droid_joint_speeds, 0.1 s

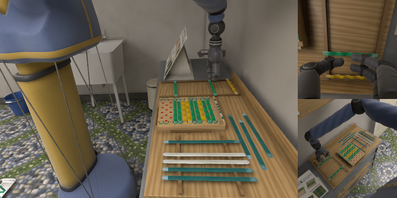R joints 89 -7 -113 74 -68 4 68, 743 247 71, 1 0 -100, -24 97 0, 15, tips 0 -20 160, 15 18 160, -15 18 161. Torso joints 833. Base. Camera 797 -789 499, -34 82 -46, 94 34 -9

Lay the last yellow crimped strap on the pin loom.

[0.11, -0.27, -0.16, -0.70, 0.04, 0.42, -0.37, 0.91, 0.000, 0.000, 0.000, 0.000, 0.000, 0.000, 0.000, 0.000, 0.000, -0.005, 0.000, 0.000, 0.00]
